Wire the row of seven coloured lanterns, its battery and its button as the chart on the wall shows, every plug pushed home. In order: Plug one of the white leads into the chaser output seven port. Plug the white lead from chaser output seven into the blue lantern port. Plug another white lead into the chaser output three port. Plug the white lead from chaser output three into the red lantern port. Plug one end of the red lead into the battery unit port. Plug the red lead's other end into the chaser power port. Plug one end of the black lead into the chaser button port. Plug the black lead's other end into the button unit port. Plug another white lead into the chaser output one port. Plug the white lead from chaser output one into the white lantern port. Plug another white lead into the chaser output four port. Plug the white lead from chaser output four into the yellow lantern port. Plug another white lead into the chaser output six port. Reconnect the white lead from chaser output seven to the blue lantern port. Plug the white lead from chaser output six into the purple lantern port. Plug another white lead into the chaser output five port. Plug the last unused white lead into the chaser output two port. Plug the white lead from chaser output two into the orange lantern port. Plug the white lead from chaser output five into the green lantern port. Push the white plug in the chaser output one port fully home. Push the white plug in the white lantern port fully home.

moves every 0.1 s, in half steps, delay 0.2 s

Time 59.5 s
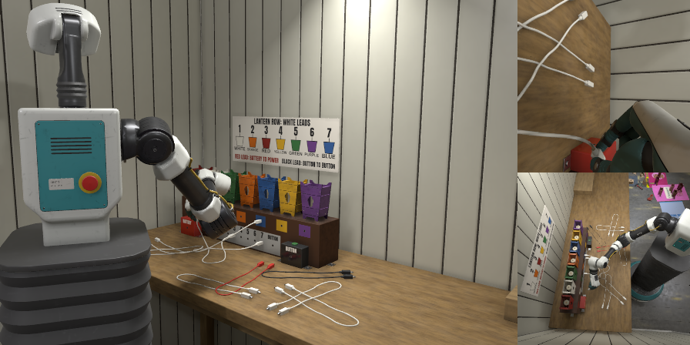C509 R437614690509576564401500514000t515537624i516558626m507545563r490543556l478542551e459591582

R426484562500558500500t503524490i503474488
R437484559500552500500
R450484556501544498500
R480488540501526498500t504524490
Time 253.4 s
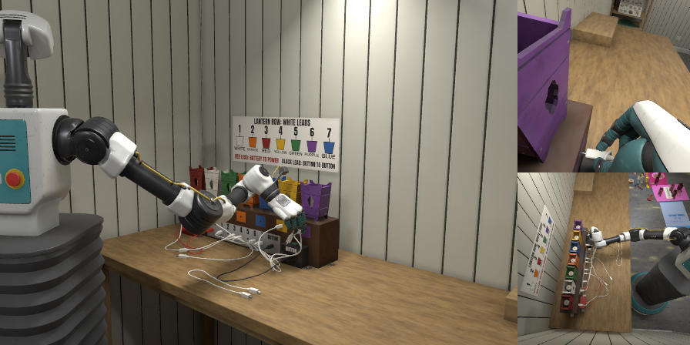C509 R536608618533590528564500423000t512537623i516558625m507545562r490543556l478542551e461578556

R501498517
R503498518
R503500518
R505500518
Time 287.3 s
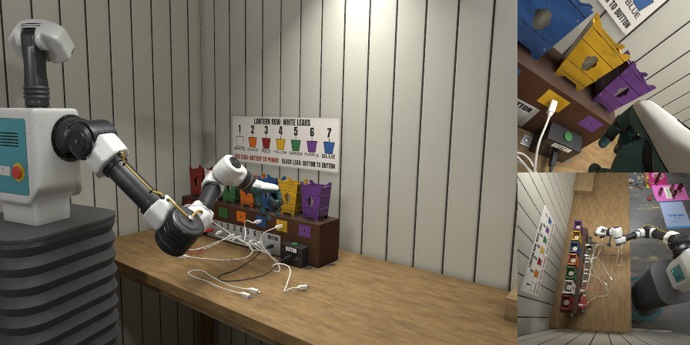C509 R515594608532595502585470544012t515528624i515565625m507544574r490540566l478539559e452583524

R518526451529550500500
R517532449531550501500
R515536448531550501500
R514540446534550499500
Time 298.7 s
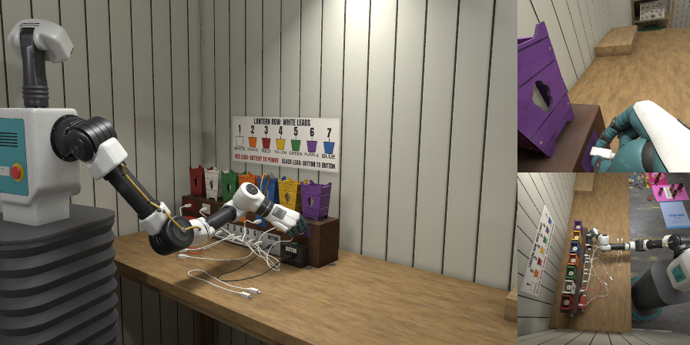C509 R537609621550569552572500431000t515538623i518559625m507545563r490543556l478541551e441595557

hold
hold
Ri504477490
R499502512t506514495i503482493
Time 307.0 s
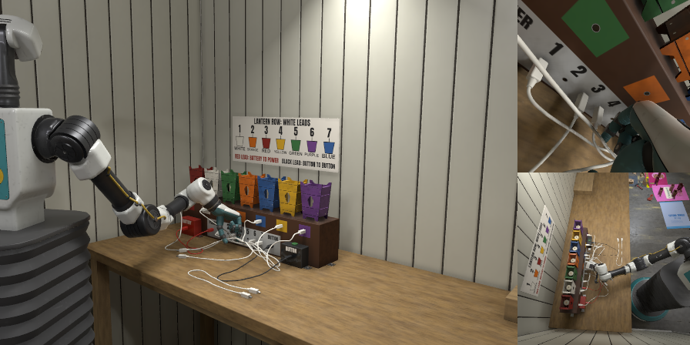C509 R476630658518595475581500559023t515521624i515573625m506544574r490540566l479539559e412593584

R500510494
R499502498
hold
hold
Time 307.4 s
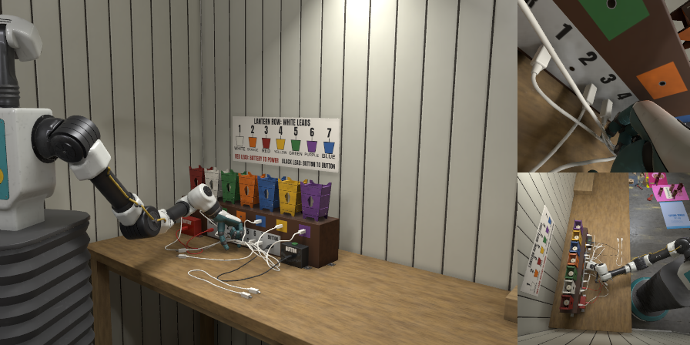C509 R477634657518595475581500559023t515521624i515573625m506544574r490540566l479539559e412593583

hold
Rt500505500i499495500
hold
Ri500495500
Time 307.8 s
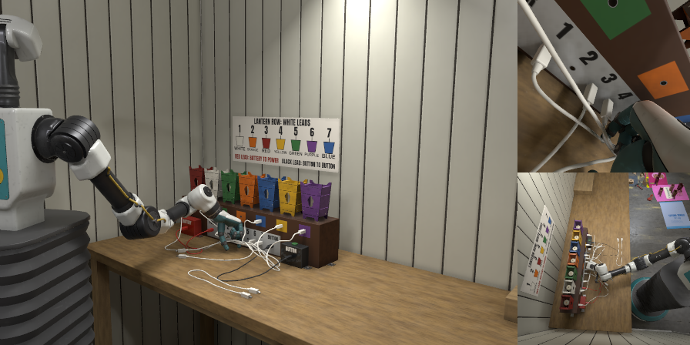C509 R477634657518595475581500559023t515521624i515573625m506544574r490540566l479539559e412593584

Rt500503500i500494500
Rt500503500i500494500
Rt500503500i500494500
Rt500503500i501494500
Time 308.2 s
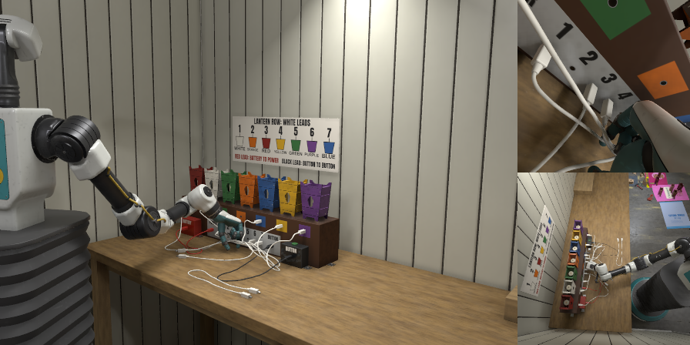C509 R477634657518595475581500559014t515526624i515566626m506543574r490540566l479539559e412593584

Rt500503500i501494500
Rt500504500i501494500
Rt500504500i501494500
Rt500504500i501494500
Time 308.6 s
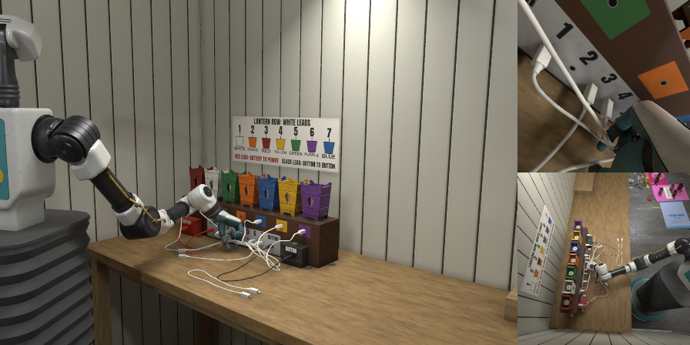C509 R477634657518595475581500559006t515530624i516559626m506543574r490540566l479539559e412593584

Rt500504500i501494499
Rt500504500i501493498
Rt500504500i501494498
Rt500504500i500496499
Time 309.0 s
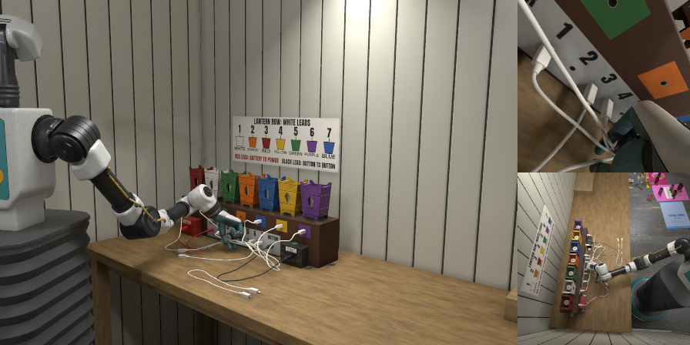C509 R477634657518595475581500559000t515535624i517552626m506543574r490540566l479539559e412593584

Rt500504500
Rt500505500
Rt500505500i500499500
Rt500506500
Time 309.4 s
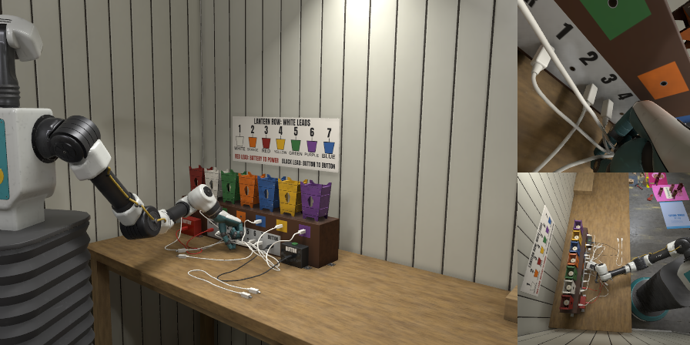C509 R477634657518595475581500559000t515538625i517551626m506543574r490540566l479539559e412593584

Rt500507499i500499500
Rt500507499
R495498494t500506498i501493498
R493496494t501510496i502487496m500500497r500500498l500500498
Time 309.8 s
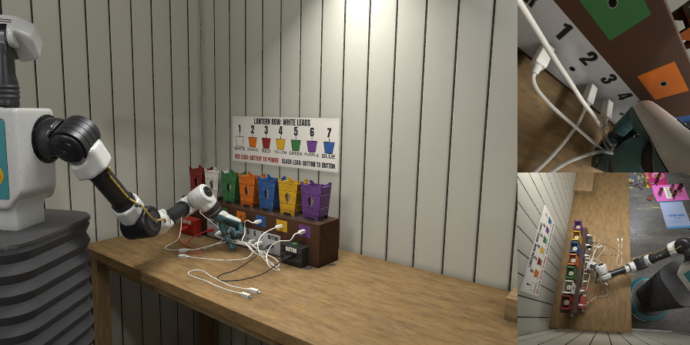C509 R477634657518595475581500559000t515542625i516554626m506544574r490540566l479539559e412593584

R490494493t502513494i503483494r500500497l501500497
R488494490m500500497
R499496498m500500497r500500497l501501498
Rm500500497r500500497l500500498
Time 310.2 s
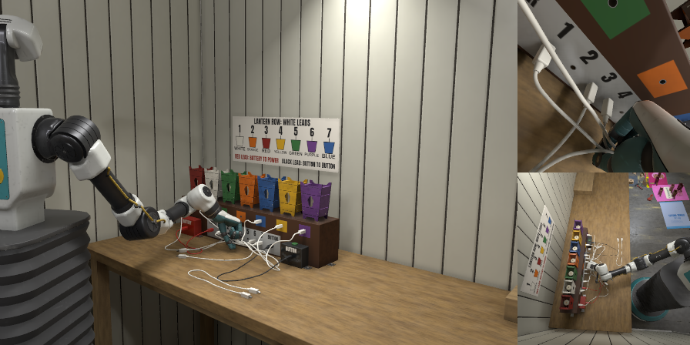C509 R476634657518595475581500559000t515543624i517553626m506544571r490540563l479539557e411594582

R498496499m500500497l500500498
Rm500500497r500500497l500500498
Rm500500497l500501498
Rm500500497r499501497l500501498
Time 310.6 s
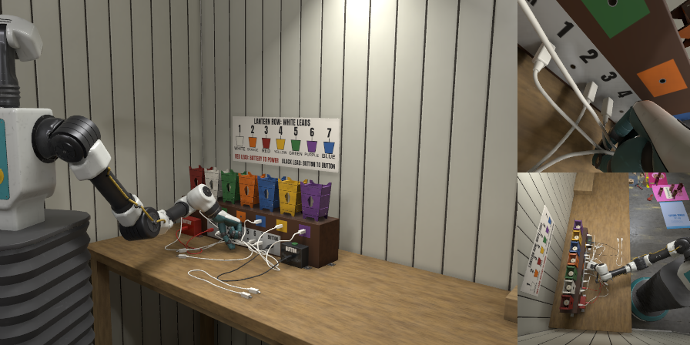C509 R477634657518595475581500559000t515542624i517551626m506544568r491540560l479540554e412594583

Rm500500497l500501498
Rm500501498
Rr500501499l500501499
Rm500501499
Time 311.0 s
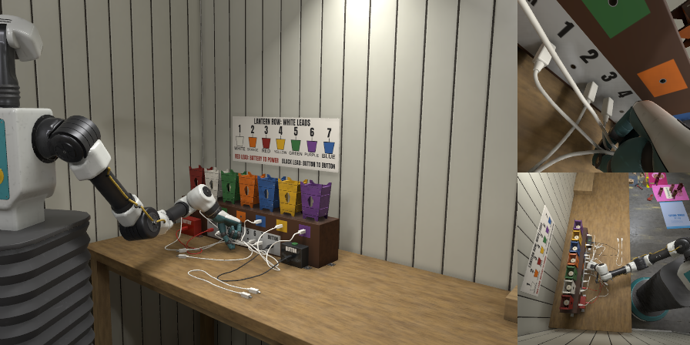C509 R477634657518595475581500559000t515542624i517551626m506545563r490541557l478542551e412594583

Rr500502499
hold
hold
hold
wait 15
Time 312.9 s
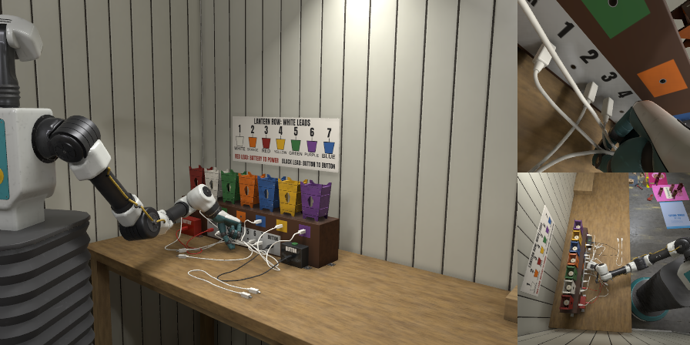C509 R477634657518595475581500559000t515542624i517551626m506545563r490543556l478542551e412594583

hold
hold
hold
hold
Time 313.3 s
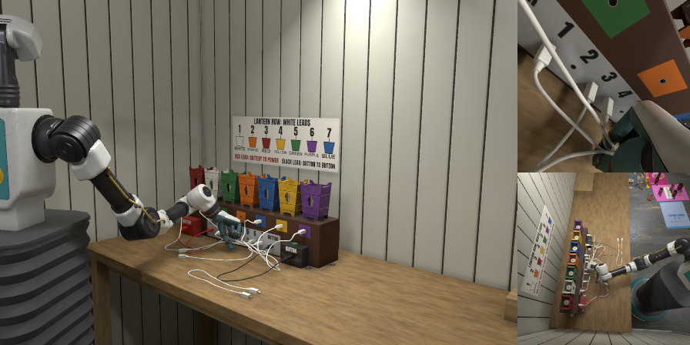C509 R477634657518595475581500559000t515542624i517551626m506545563r490543556l478542551e412594583

hold
hold
hold
hold
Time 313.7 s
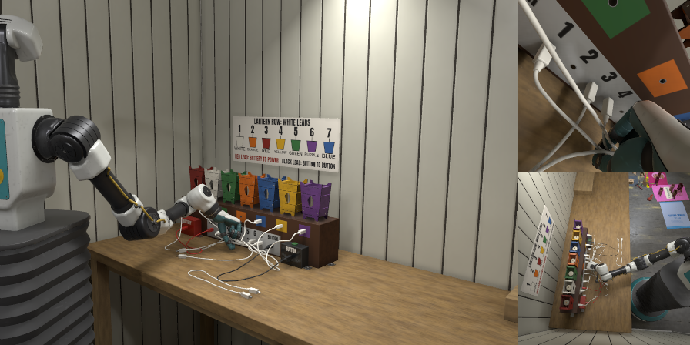C509 R477634657518595475581500559000t515542624i517551626m506545563r490543556l478542551e412594583

hold
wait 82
R493496496
R490496493
R488496490
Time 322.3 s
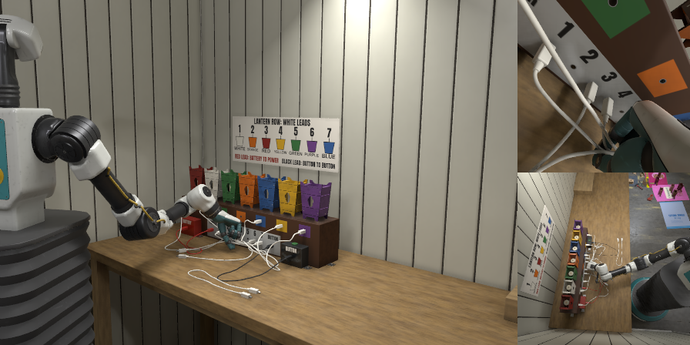C509 R476634657518595475581500559000t515542624i517551626m506545562r490543556l478542551e412594583

R489496488
R490498491
hold
hold
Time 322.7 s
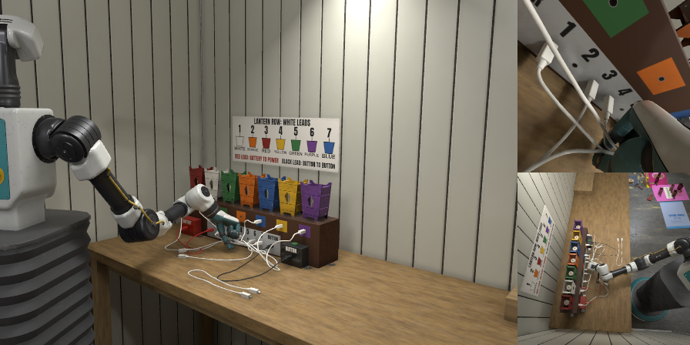C509 R475634656518595475581500559000t515542624i517552626m506545562r490543556l478542551e411595581

hold
hold
hold
hold
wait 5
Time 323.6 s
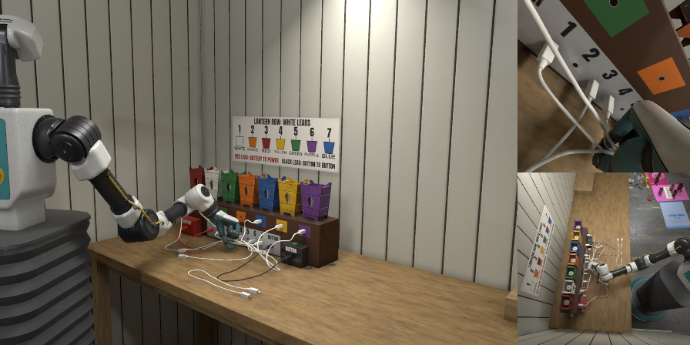C509 R475634656518595475581500559000t515542624i517552626m506545562r490543556l478542551e411595581

hold
hold
hold
hold
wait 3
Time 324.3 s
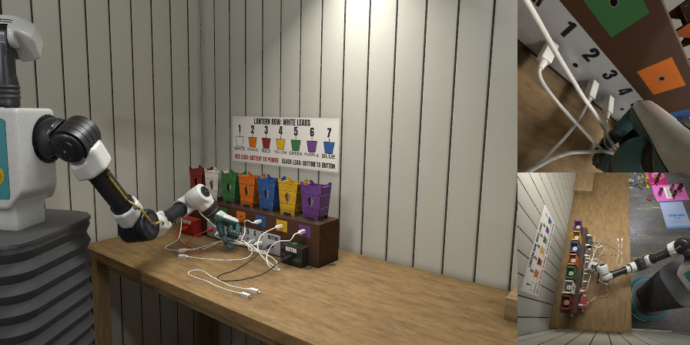C509 R475634656518595475581500559000t515542624i517552626m506545562r490543556l478542551e411595581

hold
hold
hold
hold
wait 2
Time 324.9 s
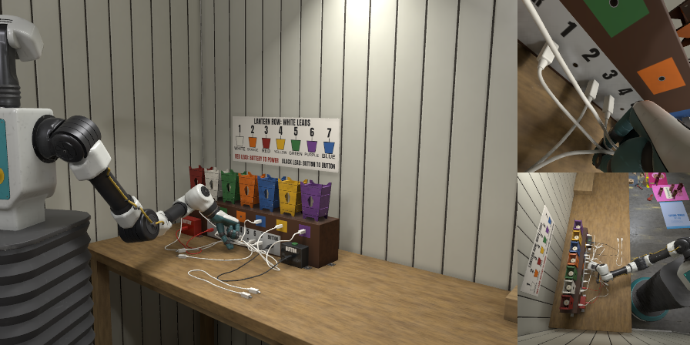C509 R475634656518595475581500559000t515542624i517552626m506545562r490543556l478542551e411595581

hold
hold
hold
R499498498
R504498501
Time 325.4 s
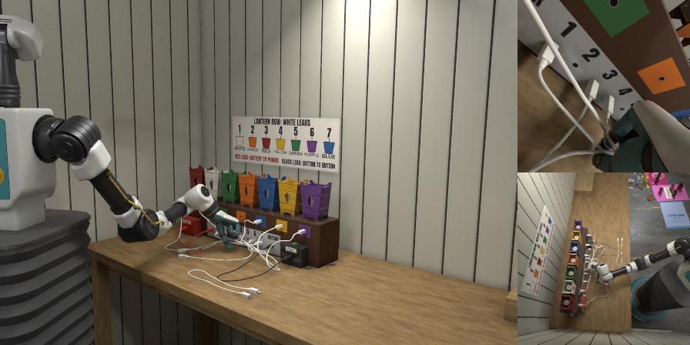C509 R475634656518595475581500559000t515542624i517552626m506545562r490543556l478542551e411595581

R506498502
R507498504
hold
R501496502t502514495
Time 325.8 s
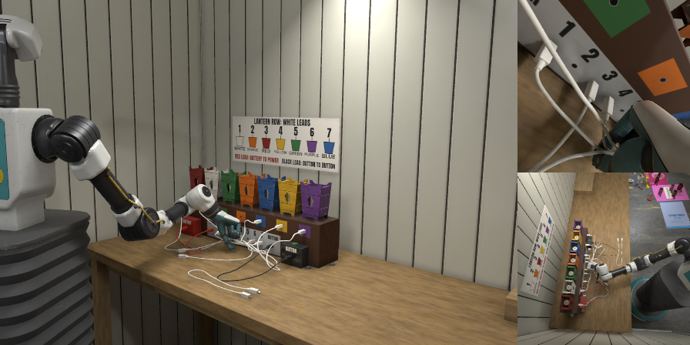C509 R476634657518595475581501559000t515542624i517551625m506545562r490543556l478542551e412594583

hold
hold
hold
hold
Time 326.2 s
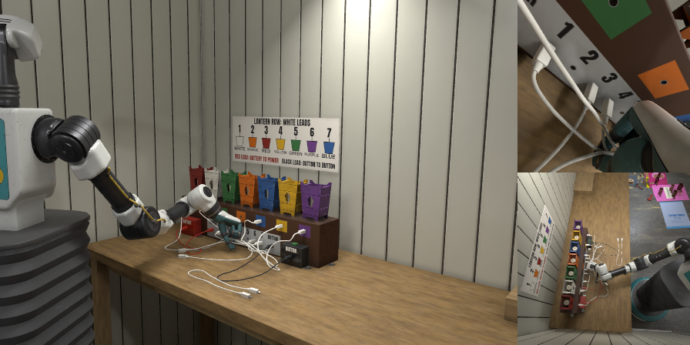C509 R477634657518595475581500559000t514541625i517551625m506545562r490543556l478542551e412593583

hold
hold
hold
R497496497i502487495
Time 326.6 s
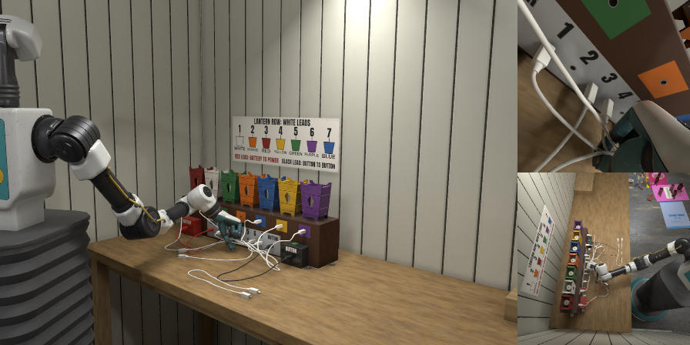C509 R477634657518595475581500559000t514541625i517551625m506545562r490543556l478542551e412593583

R497496495t502507498i501495498m500499503r500499502l500499501
R497496495t501493500i499509501m500498507r500499504l500499502
R496496493t501483500i498520501m500499507r500499506l501498507
R494496492i498516499m500500506r500499504
R494496492i499514498m500500506
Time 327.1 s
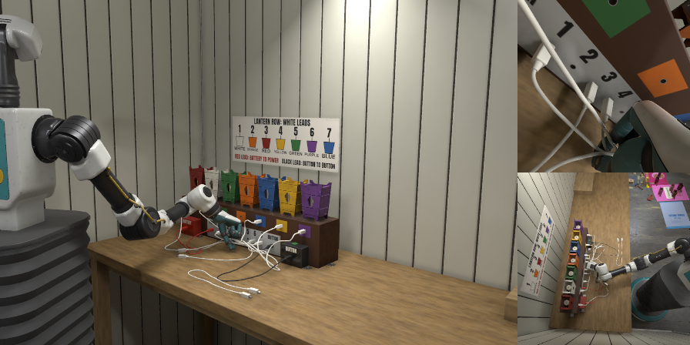C509 R477634657518595475581500559000t515538625i517553626m506543568r490542559l478541553e412594582

R494498492i499506499m500500502r500500502l500500502
R495498490m500500502r500500502
R494498492r500500502
R495496494r500500502l500499501
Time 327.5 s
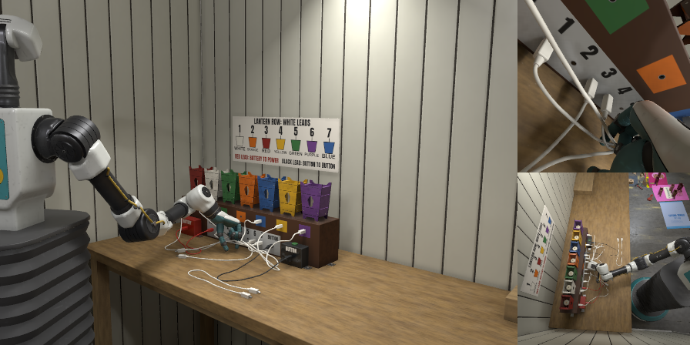C509 R476634655518595475581500559018t516524625i515570625m506543573r490541563l479540559e412595581

Rm500500501
Rr500499501
hold
hold
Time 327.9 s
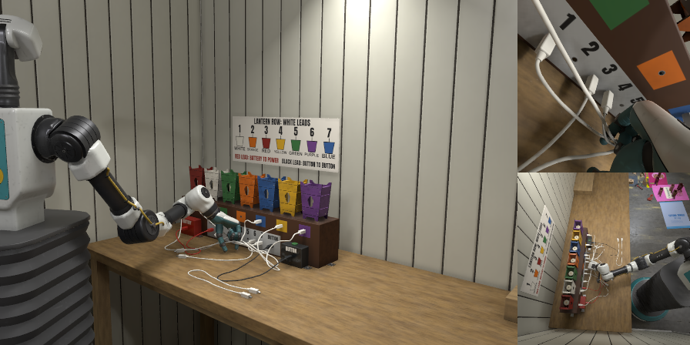C509 R476634654518595475581500559018t515524625i515570625m506543574r490541565l478539560e412595580

R497496495
R494496492
R491496489m500501500
R491498489
R491498489
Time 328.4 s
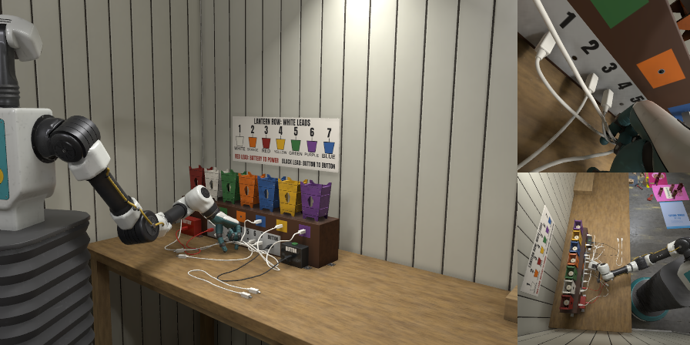C509 R475634653518595475581500559018t515524625i515570625m506543574r490540566l478539560e411596579

R490496491
R490496491
R491498489i500499500m500499500
R491498489
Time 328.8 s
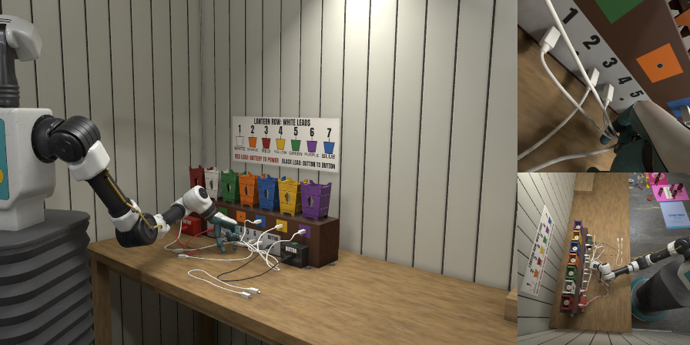C509 R474634651518595475581500559019t515524625i515571625m506544574r490540566l478539560e411598577

R491496489m499499500
R491496487
R491498487
R500496500i500496500
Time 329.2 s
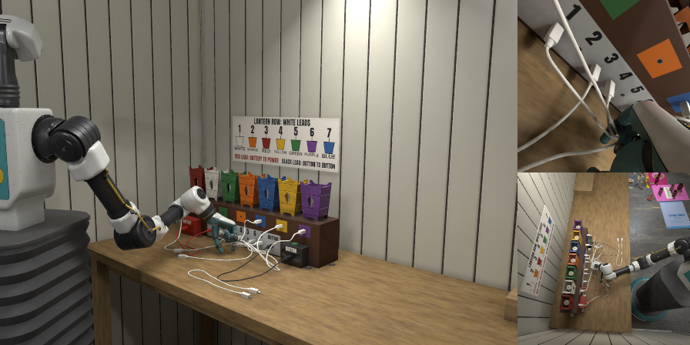C509 R472634650518595475581500559019t515524625i515572625m506543575r490540566l478539560e410599574

R504496501
R501496498i500495500
Rm501501500
Ri500496499
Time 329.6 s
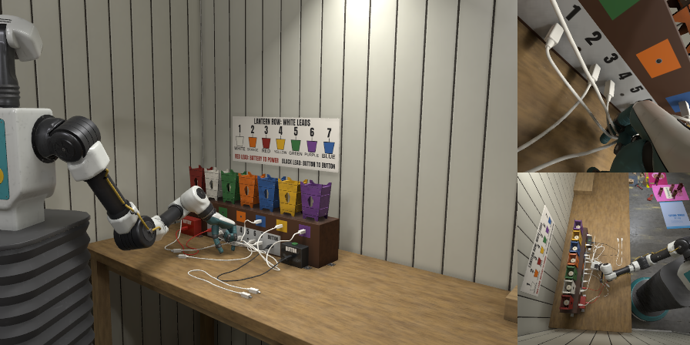C509 R472634650518595475581500559019t515524625i515572626m506543574r490540566l478539560e410599575

Ri500495499
R499498496t499502499
R502498499t500506499i501493499m500500499l501501499
R504498501t500504500i499500500m499500500l501500500
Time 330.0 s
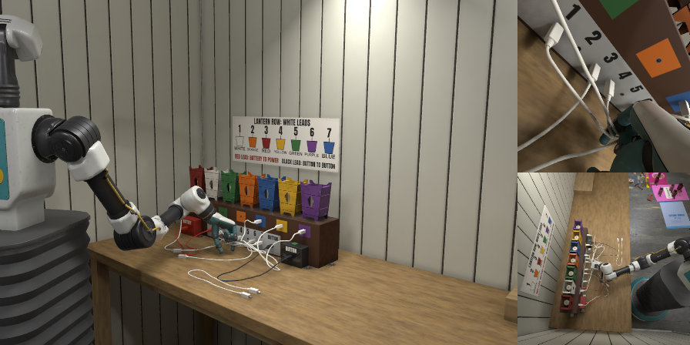C509 R472634650518595475581500559018t515524625i515570625m507544574r490540566l478539560e410599575

Rt500503499i500496499
R500496500t500500501i500497500m500500501
R505496506t500502499i500496499m501500500l500500499
R509494513t501507498i501492498m500500497r500501498l500500498
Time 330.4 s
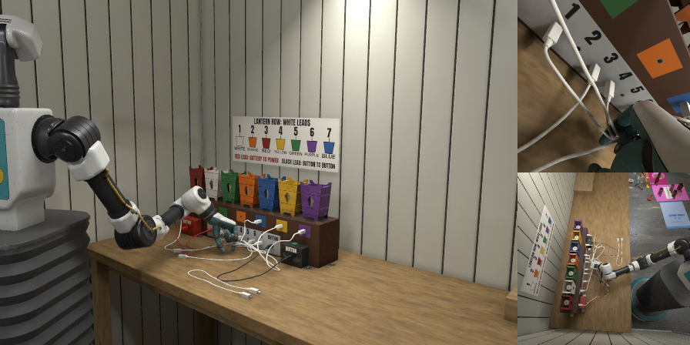C509 R473634650518595475581500559012t515529624i515568625m506544574r490540566l479539560e411598576

R514484525t500502500i500499500m499500500r500501500l500501500
R512470531t500504500i500497500m500500499r500500499l500500499
R500450527t499495501i499505501m500500502r500500501l500500501
R490438520t500501500i500498500m500500501
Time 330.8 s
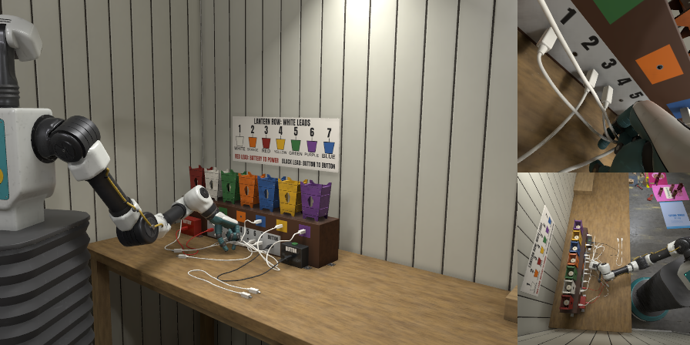C509 R476633654518595475581500559006t516532623i516564624m506543573r490541565l479539559e412594581

R485432516t499496501i499502501
R482436511503496503500m500500501r500500501
R471456498513486514500
R463478483519476526500
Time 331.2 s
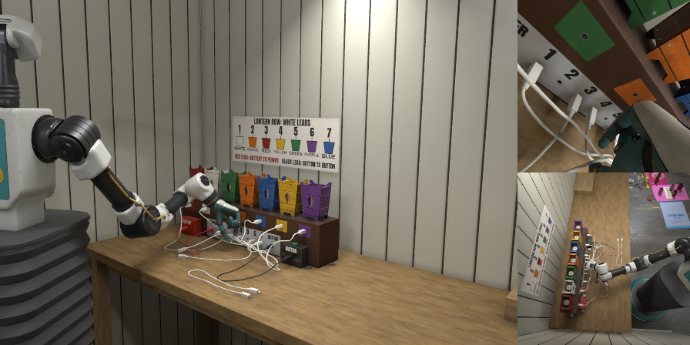C509 R474620659518595475581500559009t515530624i515565625m506543574r490540566l479539559e412592586

R456494473524470532500
R451500467527468535500
R447502466525466534500
R444502465525464536500
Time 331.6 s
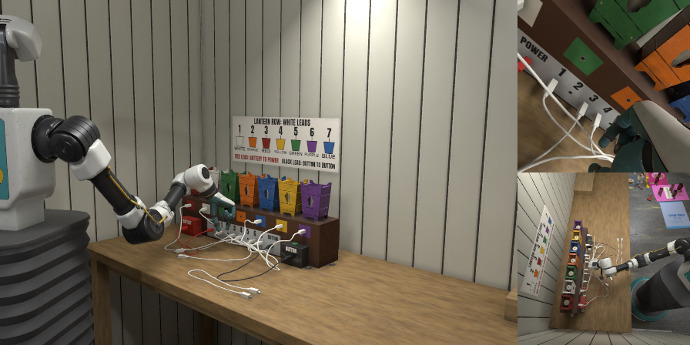C509 R465617656502600492568504573011t515529625i515566626m506543574r490540566l479539560e420597570

R440502464522464538500
R439504459522464540500
R440510457521466542500
R444518455519468543500
